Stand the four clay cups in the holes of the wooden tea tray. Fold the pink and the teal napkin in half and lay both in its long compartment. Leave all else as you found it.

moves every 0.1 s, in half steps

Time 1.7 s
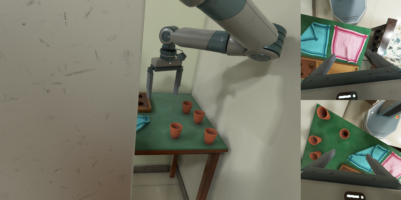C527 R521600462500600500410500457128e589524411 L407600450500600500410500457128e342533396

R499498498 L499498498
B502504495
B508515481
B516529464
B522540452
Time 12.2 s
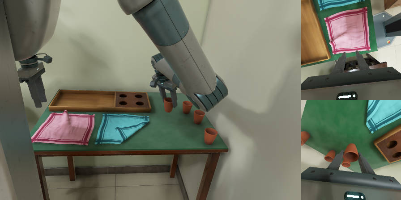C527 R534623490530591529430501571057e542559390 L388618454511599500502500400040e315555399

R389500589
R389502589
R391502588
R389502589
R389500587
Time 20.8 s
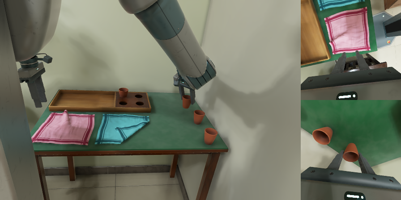C527 R565627515530591530429500570057e540550411 L388618454511599500502500400040e315555399

R405444537
R381474547
R370492553
R367500555e418510564
R367502555
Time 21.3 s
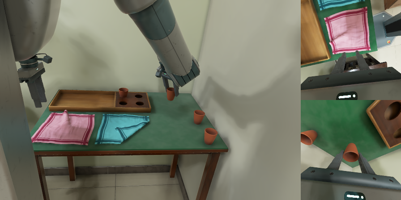C527 R541624525530591530429500570057e530553419 L388618454511599500502500400040e315555399

R368502552
R368504552
R366504553
R367504555
R370502553
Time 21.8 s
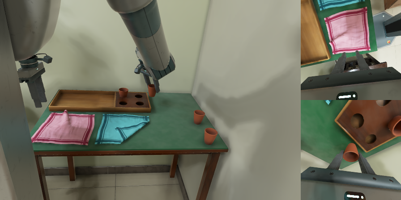C527 R514625537530591530429500571057e511553432 L388618454511599500502500400040e315555399

R379502548
R403500538
R429500527
R459498515
hold
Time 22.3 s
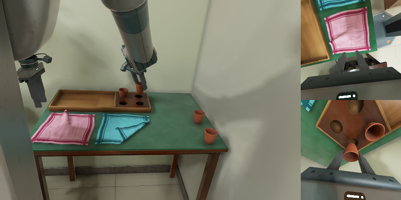C527 R497626544530591530429500570057e495549441 L388618454511599500502500400040e315555399

hold
hold
hold
R498512496
R498528496
R498538494
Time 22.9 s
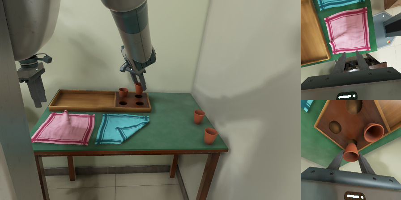C527 R497628544530591530429500570057e493549442 L388618454511599500502500400040e315555399

R500540496
R500538496
R498534496500500500519
R498522496
hold
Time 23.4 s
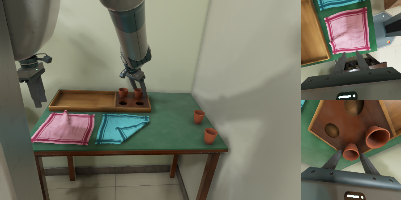C527 R497636544530591530429500570076e489548444 L388618454511599500502500400040e315555399

hold
hold
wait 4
R498496494
hold
hold
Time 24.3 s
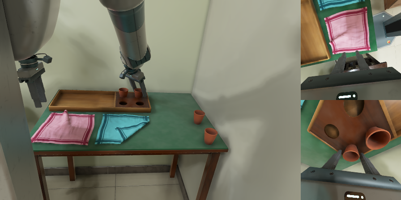C527 R496637544530591530429500570076e488548444 L388618454511599500502500400040e315555399

hold
R500478496
R502456495500500500504
R511430491
R527416480e562512477
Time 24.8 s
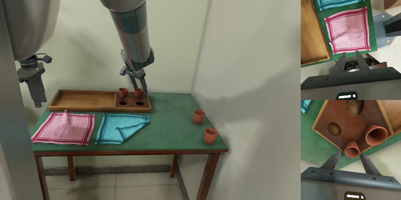C527 R497630543530591530429500570080e492549441 L388618454511599500502500400040e315555399

R557432459
R585460439
R607484424
R614494419500500500503
R617498417
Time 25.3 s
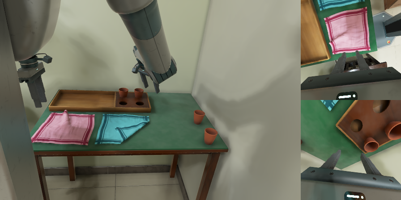C527 R516624531530591530429500570083e512555429 L388618454511599500502500400040e315555399

R616498418
R616498418
R616498418
R616498418e593486425
R616498418
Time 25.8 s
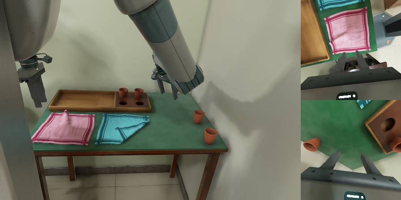C527 R540624514530591530429500570083e532556411 L388618454511599500502500400040e315555399

R616498418
R616498418500500500503
R616498420
R616498420
R611498422
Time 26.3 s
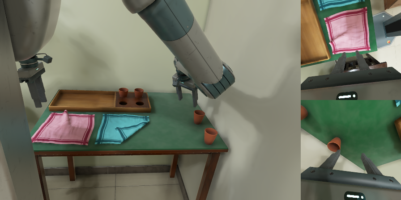C527 R564624498529591530429500570086e549551395 L388618454511599500502500400040e315555399

R604498427
R583496440
R562496455
R534496473
hold
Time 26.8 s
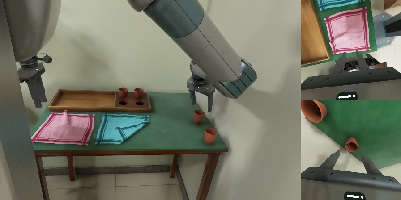C527 R579624488529591530429500570086e558545384 L388618454511599500502500400040e315555399

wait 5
R499498498
R497498499
hold
hold
hold
R499512498
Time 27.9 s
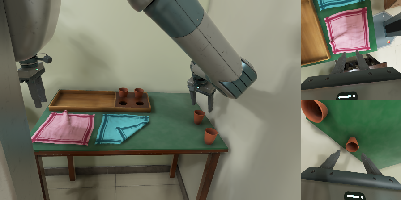C527 R579625488530591530429500570086e559545384 L388618454511599500502500400040e315555399

R497530499500500500493
R497552499
R498560501501500497497
R497560499
R497550497
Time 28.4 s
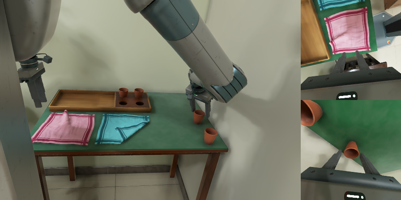C527 R579636488530590530429500570076e554549386 L388618454511599500502500400040e315555399

R499530498500500500500
hold
hold
R498498496500500500477
hold
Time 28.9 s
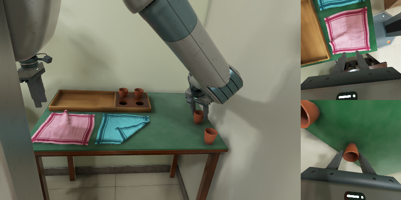C527 R579639488530591530429500570057e552551387 L388618454511599500502500400040e315555399

hold
hold
hold
R497496499500500500495
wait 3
R498480496
R497458497
R488428503e526472496
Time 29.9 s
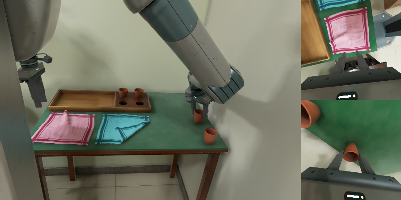C527 R579636488530591530429500570057e553550387 L388618454511599500502500400040e315555399

R471410510e528468499
R440418522
R408440534
R384470543
R375488547
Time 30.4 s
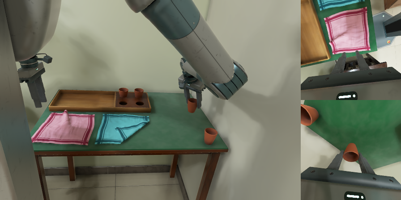C527 R566623493530591530429500570057e554548389 L388618454511599500502500400040e315555399

R371498549
R371502549
R369502549
R369502549
R369504549
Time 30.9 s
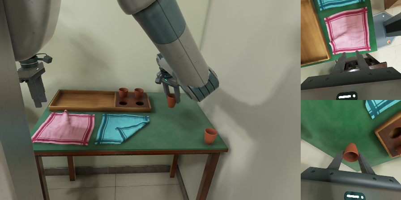C527 R540624504530591530429501571057e539557401 L388618454511599500502500400040e315555399

R369504549
R369504549e412522564
R371502549e412516564
R374502545503500501500e411512562
R384502543
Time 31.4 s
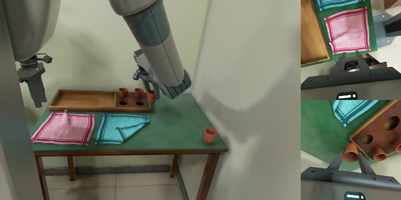C527 R513625514530591530429500571057e521562414 L388618454511599500502500400040e315555399

R404502535
R430500524
R460498512
R480496504
hold
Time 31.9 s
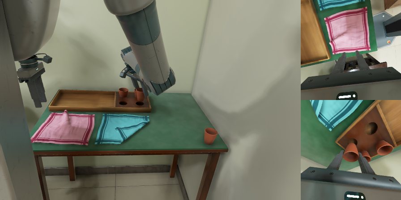C527 R499626520530591530429500571057e511563420 L388618454511599500502500400040e315555399

hold
hold
R499514498
R499530498497500499500
R499540498
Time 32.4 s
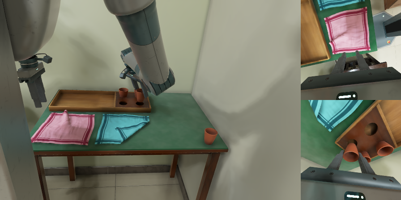C527 R499628520530591530429500571057e510563420 L388618454511599500502500400040e315555399

R497540499
R497540497
R498536496502500499519
R498524496
hold
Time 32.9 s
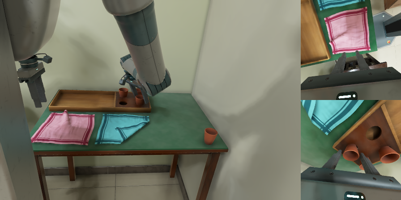C527 R499636520530591530429501571076e507564420 L388618454511599500502500400040e315555399

R499502498
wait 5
R501496497
hold
hold
R499478498
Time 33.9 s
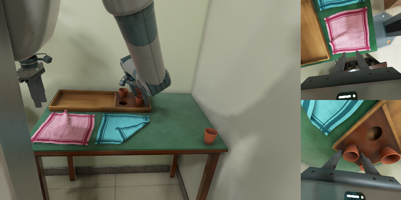C527 R499637520530590530429501571076e507564420 L388618454511599500502500400040e315555399

R501458497500500500504
R509430490
R521416478e546488492
R550434454
R577462429
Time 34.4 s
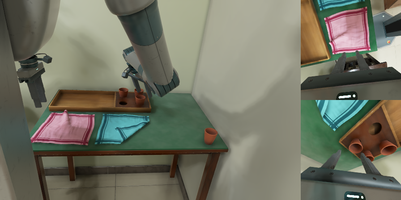C527 R504624516530590530429500570080e514563417 L388618454511599500502500400040e315555399

R596486413
R604494405500500500503
R604498405
R604498405
R604498405498500501500
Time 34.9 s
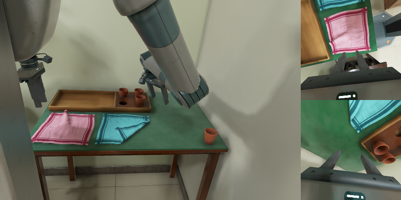C527 R526624497530591530429500570083e534562399 L388618454511599500502500400040e315555399

R604498405e590464409
R604498405
R605498403
R603498404
R603498404500500500503
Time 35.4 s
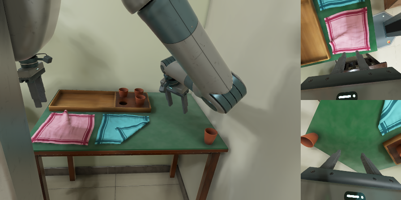C527 R547624478529591530429500570083e552554379 L388618454511599500502500400040e315555399

R604498405
R604498405
R606498405e556432416
R604498405e551432419
R601498409e542434422
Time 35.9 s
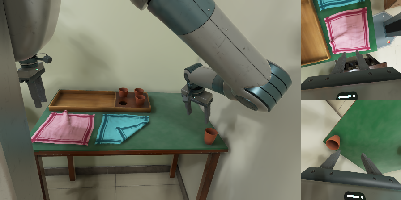C527 R569624458529591530429500570086e564540359 L388618454511599500502500400040e315555399

R594498414e532442431
R577498429
R556496447
R531496470
hold
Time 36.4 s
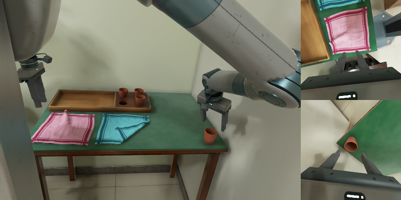C527 R582624447529591530429500570086e569531348 L388618454511599500502500400040e315555399

hold
R500498496
hold
hold
R498514496
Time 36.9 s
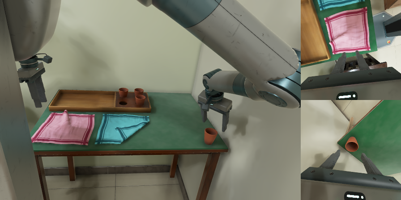C527 R583624446529591530429500570086e569531347 L388618454511599500502500400040e315555399

R498530496500500500493
R498552496
R498562496502500499492
R498562494
R497550497
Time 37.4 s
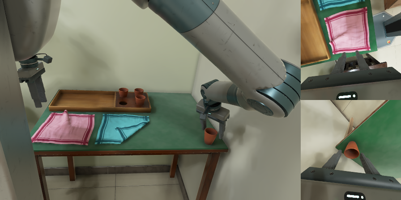C527 R583636446530591530429500570077e565537348 L388618454511599500502500400040e315555399

R497530497
hold
R499502498
R499498498500500500477
hold
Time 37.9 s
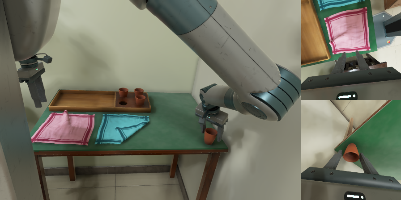C527 R583639446530591530429500570058e563540349 L388618454511599500502500400040e315555399

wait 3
R499496498500500500495
hold
hold
R499480498
R499458498
R499424498e529456492
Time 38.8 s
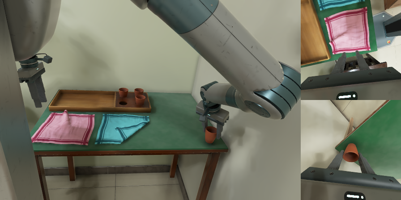C527 R583635446529591530429500570057e564539349 L388618454511599500502500400040e315555399

R494400500e536442492
R477390512e533446502
R453396528e525462520
R425428548e509496544
R402460562e492526566
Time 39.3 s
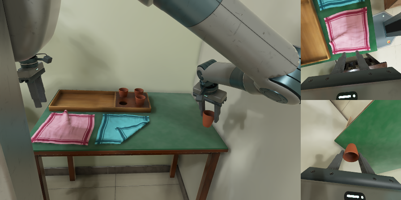C527 R575616451530591530429500570057e570530350 L388618454511599500502500400040e315555399

R389484572e476550579
R384492576e466560585
R382494576502500499500e457566589
R381496575
R381496575
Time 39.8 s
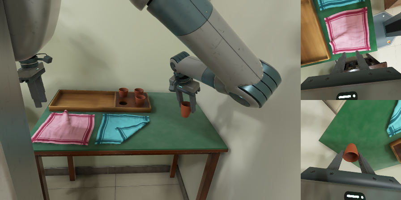C527 R551616467531590530429501571057e563542366 L388618454511599500502500400040e315555399

R381496575
R380496577
R380496575
R380496575
R380496575
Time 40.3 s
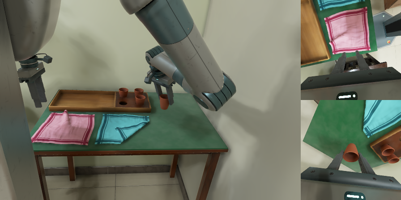C527 R527616483530590530429500571057e548556385 L388618454511599500502500400040e315555399

R381496575
R382496576
R382496576e402526594
R381496575e400518593
R381494575e397512592
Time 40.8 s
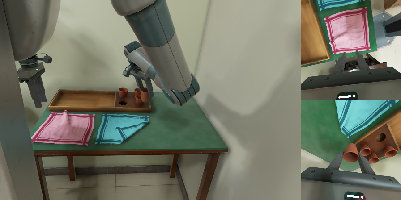C527 R503616499530590530429501571057e528563404 L388618454511599500502500400040e315555399

R381496575
R381496575
R383500574
R397522564
R417544551
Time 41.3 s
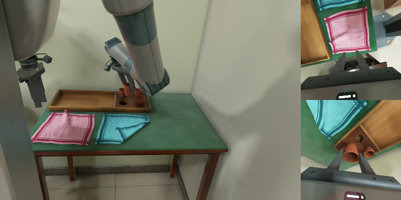C527 R480618514530591530429501571057e506564420 L388618454511599500502500400040e315555399

R446556531
R472552516
R491534504
hold
hold
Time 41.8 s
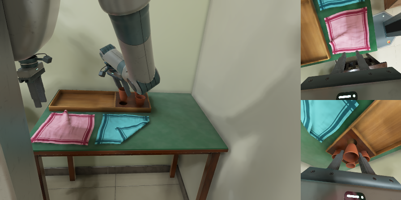C527 R475626517530590530429500570057e497564423 L388618454511599501502500400040e315555399

hold
hold
R498514496
R498528496
R500540496
R501540497
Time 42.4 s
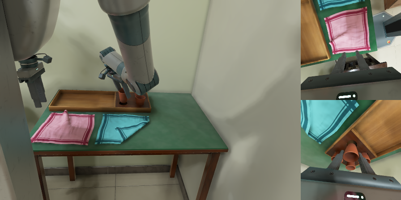C527 R475630517530590530429500571057e496565422 L388618454511599500502500400040e315555399

R500540496e491500504
R498536496500500500518
R498524496
hold
R499502498
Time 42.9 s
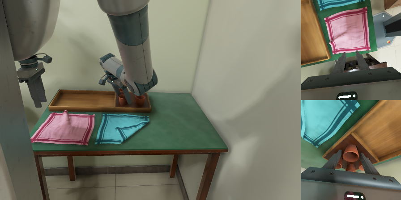C527 R475637517530590530429500571075e495565422 L388618454511599500502500400040e315555399

hold
hold
hold
R499478498500500500503
R498458496
R494428490500504504500
